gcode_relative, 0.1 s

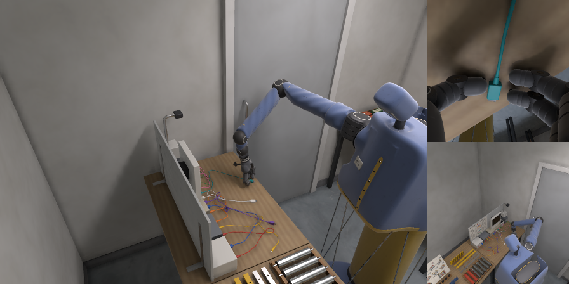R 536 -547 4, -21 4 -98, -52 -85 8, 26, tips 0 -25 158, 15 23 159, -15 24 160. Base. Camera 1003 972 1389, -12 -82 -56, -99 17 -3

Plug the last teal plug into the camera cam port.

G91 G1 X0.0 Y0.0 Z0.0 A0.0 B0.0 C0.0 S26.6
